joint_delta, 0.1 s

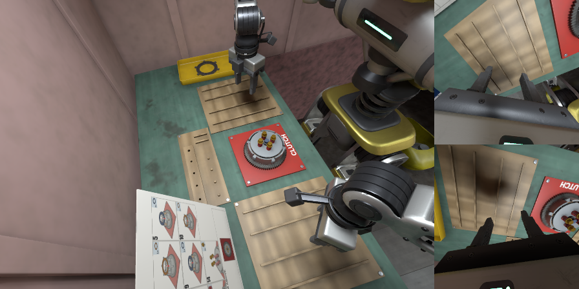R joints 78 60 -84 134 -97 91 50, 311 -197 129, 0 0 -100, -41 91 0, 60. L joints 106 75 -115 134 -93 80 -164, 309 273 127, 0 0 -100, -67 -74 0, 60. Torso joints 467. Base. Camera 505 312 599, -7 -54 -84, -96 26 -9

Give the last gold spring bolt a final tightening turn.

R494593511500510491408500 B500500500
